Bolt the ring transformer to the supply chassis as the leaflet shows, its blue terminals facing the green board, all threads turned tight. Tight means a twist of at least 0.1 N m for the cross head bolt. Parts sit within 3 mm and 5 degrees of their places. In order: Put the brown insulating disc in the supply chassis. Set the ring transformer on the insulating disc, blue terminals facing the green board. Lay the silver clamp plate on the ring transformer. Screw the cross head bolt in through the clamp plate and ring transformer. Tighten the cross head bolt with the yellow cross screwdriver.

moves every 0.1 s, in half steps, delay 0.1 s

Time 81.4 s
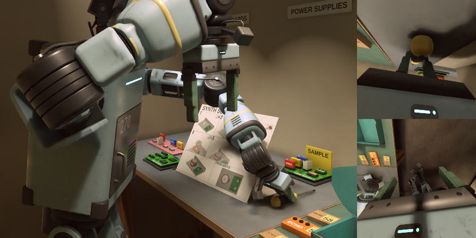C511 R516533420500600500432500427110e458513384 L586627529555577533449500586030e533540570

L510432480500502500500
L504418484500506500500
L500398485500514500500
L498382484499520502500e503414529
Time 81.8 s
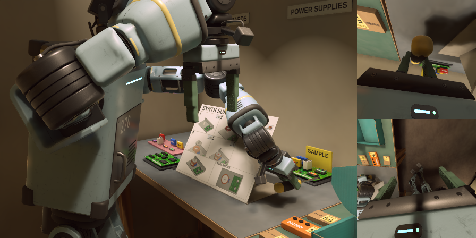C511 R516533420500600500432500427110e458513384 L587611524556577531452500588030e534533570

L495374485501524503500e498408533
L494372487501528503500e493414540
L494372493499532502500e488418553
L496372505499536502500e484424569
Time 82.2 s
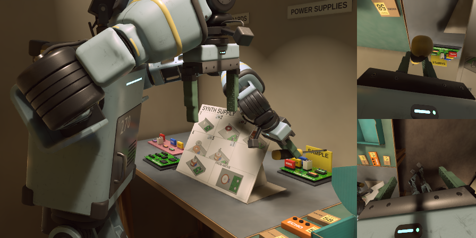C511 R516533420500600500432500427110e458514384 L586584521560578519470500595030e534514578

L497376525499542502500e477428590
L499386545499548504500e471440611
L500402571500550504500
L498424592500550504500
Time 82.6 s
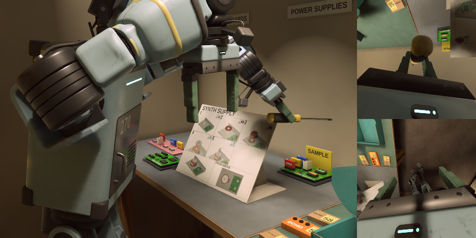C511 R516533420500600500432500427110e458514384 L586558528561579498503500600030e529499597

L496448608502550507500
L496468619503546510500
L495486623504542510500e443532617
L493496626506538511500e441532599
